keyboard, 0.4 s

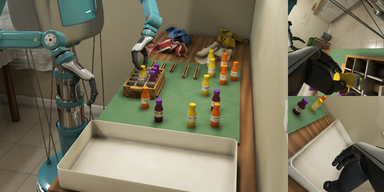R -212 559 1060, -8 97 -25, 96 0 -29, 42, tips 15 18 124, 21 75 126, 4 75 126. L -8 620 1512, 18 96 -24, 73 3 68, 17, tips 16 -30 124, 21 -62 125, 4 -62 126. Base. Camera 1560, 0 46 89, 100 0 0

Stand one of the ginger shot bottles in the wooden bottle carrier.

L> f19 x15 middle 0 1 -1
